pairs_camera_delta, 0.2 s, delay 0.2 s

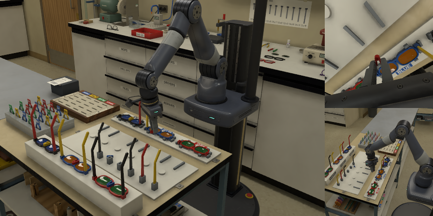R -33 87 1446, 12 88 46, -40 -38 83, 13. Base. Camera 730, 1 -91 -41

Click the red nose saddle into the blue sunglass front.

position x=+24 y=-14 z=+58 rotation rx=+1.2 ry=-21.0 rz=-13.0 grip=-5
